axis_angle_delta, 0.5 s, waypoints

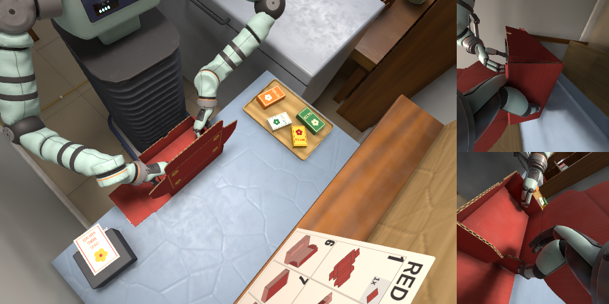R 482 -175 69, 26 4 -96, 23 97 10, 39, tips 13 10 104, 18 64 105, 4 60 105. L 442 29 22, 61 7 -79, -19 98 -5, 3, tips 8 -33 104, 16 -47 104, 4 -50 103. Base. Camera 727 -234 903, -22 30 -93, 65 75 9

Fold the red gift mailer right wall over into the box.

right position: -5.0 -4.7 3.1; rotation: 0.42 -0.64 -0.64 9.1; gripper: 5.2; thumb: -0.1 -0.4 0.0; index: 0.0 0.8 0.0; middle: 0.0 1.1 0.0
left position: 0.3 0.1 -1.0; rotation: 0.23 -0.97 -0.02 2.0; gripper: 0.0; thumb: 0.8 -3.2 -1.7; index: 0.1 1.6 -0.8; middle: 0.0 0.4 -0.1
base: -0.1 0.0 0.0
